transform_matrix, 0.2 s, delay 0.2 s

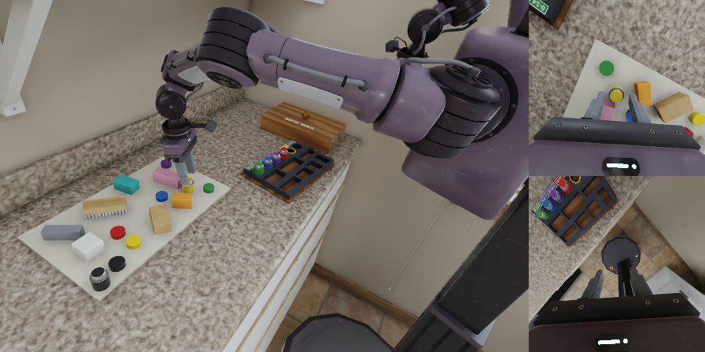R 267 -78 291, 0 0 -100, -39 -92 0, 48. L 560 340 70, -14 -11 -98, -65 76 1, 44. Base. Camera -37 670 577, 56 -59 -59, -65 -75 13
right matrix: 0.920 -0.392 0.002 0.267 -0.392 -0.920 -0.003 -0.078 0.003 0.002 -1.000 0.291; gripper: 0.048
left matrix: -0.745 -0.653 -0.137 0.560 -0.644 0.757 -0.111 0.340 0.176 0.005 -0.984 0.070; gripper: 0.044
base: 0.000 0.000 0.000

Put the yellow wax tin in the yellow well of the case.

right matrix: 0.920 -0.392 0.002 0.268 -0.392 -0.920 -0.003 -0.078 0.003 0.003 -1.000 0.291
left matrix: -0.745 -0.653 -0.136 0.561 -0.643 0.757 -0.111 0.340 0.176 0.005 -0.984 0.041
